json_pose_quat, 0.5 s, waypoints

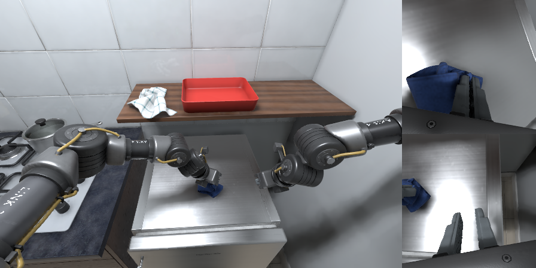R 501 -253 979, 49 10 -87, 19 -98 0, 20. L 570 -95 894, 23 -46 -86, -59 -76 26, 3. Base. Head -4 39. Camera 136 -7 1504, 78 -5 -63, -7 -100 0
{"right": {"position": [0.501, -0.253, 0.979], "rotation": [0.027, -0.961, -0.094, -0.258], "gripper": 0.020}, "left": {"position": [0.570, -0.095, 0.894], "rotation": [0.196, 0.921, -0.282, 0.185], "gripper": 0.003}, "base": [0.000, 0.000, 0.000], "head": [-0.070, 0.679]}

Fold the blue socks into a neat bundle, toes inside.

{"left": {"position": [0.571, -0.095, 0.890], "gripper": 0.000}}
